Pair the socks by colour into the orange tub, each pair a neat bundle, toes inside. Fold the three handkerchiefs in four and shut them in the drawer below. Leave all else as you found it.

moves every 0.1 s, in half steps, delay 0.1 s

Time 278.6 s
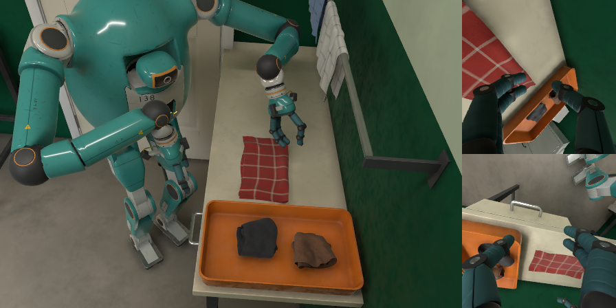C546 R478715434526597499480507598080t500451646i512547647m488548647e397668400 L556710467536582455564443448040t500529645i512472646m488472647e557673564

E483542
E471573
E462594
E462596
E469576
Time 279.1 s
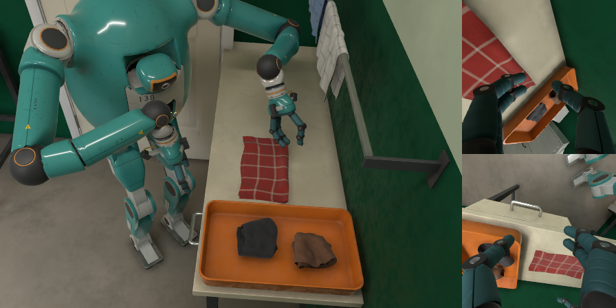C546 R478715434526597499480507598080t500451646i512547647m488548647e397668400 L556710467536582455564443448040t500529645i512472646m488472647e557673564

hold
hold
hold
hold
hold
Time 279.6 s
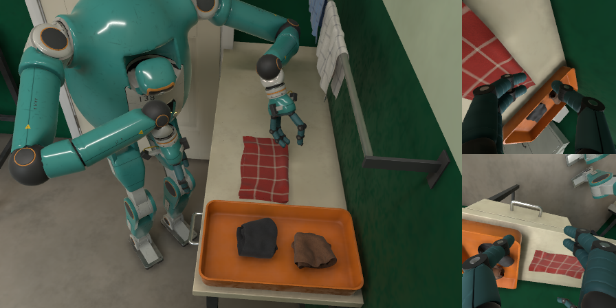C546 R478715434526597499480507598080t500451646i512547647m488548647e397668400 L556710467536582455564443448040t500529645i512472646m488472647e557673564

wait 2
R500514500
R502528501
R504544502
R506554501
R506558501
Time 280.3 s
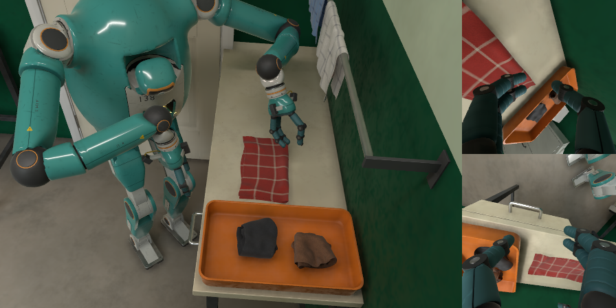C546 R478723434526597499480507598080t500451646i512547647m488548647e397672402 L556710467536582455564443448040t500529645i512472646m488472647e557674564

R508558502
R508560502500502500500
R508560502
R509558500
R512558499
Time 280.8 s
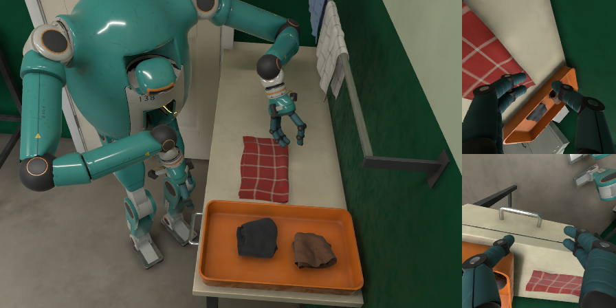C546 R480739434526597498481507598080t500451646i512547647m488548647e397681405 L556710467536582455564443448040t500529645i512472646m488472647e557673564

R513558502
R513556500
R512552499
R512544499
R510532498
